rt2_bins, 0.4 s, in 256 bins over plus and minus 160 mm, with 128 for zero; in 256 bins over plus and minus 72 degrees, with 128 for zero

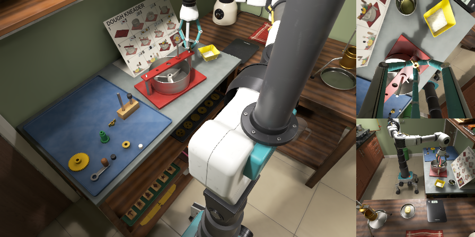R 541 -522 993, -3 6 -100, -100 1 3, 12, tips 0 -13 199, 12 6 199, -10 5 199. Base. Camera -73 263 1677, 43 -47 -78, -77 -63 -5

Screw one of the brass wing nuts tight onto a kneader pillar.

0 128 128 124 128 128 128 255 128 128 128 128 128 128 128 128 128 128 128 128
